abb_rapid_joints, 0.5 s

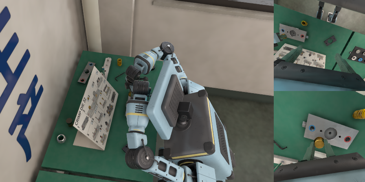R joints 151 70 -104 126 -76 94 -152, 406 -320 941, 1 0 -100, -45 89 -1, 30. L joints 158 2 -76 84 -55 106 -88, 361 -54 1150, 0 0 -100, 0 100 0, 110. Torso joints 324. Base. Camera 396 617 2260, -2 -59 -81, -100 -6 6
T_ROB_R: MoveAbsJ [150.6,69.7,-104.0,125.6,-75.5,94.4,-151.5], vmax, fine, tool0;
T_ROB_R: g_MoveTo 30.1;
T_ROB_L: MoveAbsJ [158.0,2.3,-75.8,84.3,-54.8,106.2,-88.3], vmax, fine, tool0;
T_ROB_L: g_MoveTo 110.0;
Set_torso [323.7];
Set_base [0.0,0.0,0.0];

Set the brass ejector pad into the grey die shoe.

T_ROB_R: MoveAbsJ [147.3,66.1,-102.1,132.6,-75.6,91.3,-155.0], vmax, fine, tool0;
T_ROB_R: g_MoveTo 0.5;
T_ROB_L: MoveAbsJ [157.9,2.4,-75.8,84.4,-54.8,106.1,-88.3], vmax, fine, tool0;
